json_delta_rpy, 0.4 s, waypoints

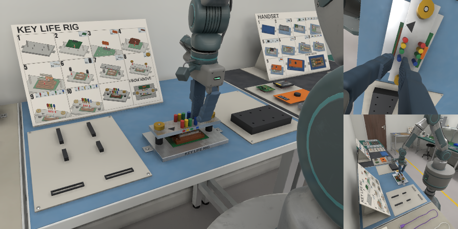R 516 48 74, 4 2 -100, 93 36 4, 17. Base. Camera -105 198 396, 88 -11 -45, -12 -99 2

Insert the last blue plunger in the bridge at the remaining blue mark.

{"arm": {"position": {"x": -10.8, "y": -0.1, "z": 65.5}, "grip": 0.63}, "base": {"forward": 0.0, "left": -0.1, "turn_left": 0.0}}
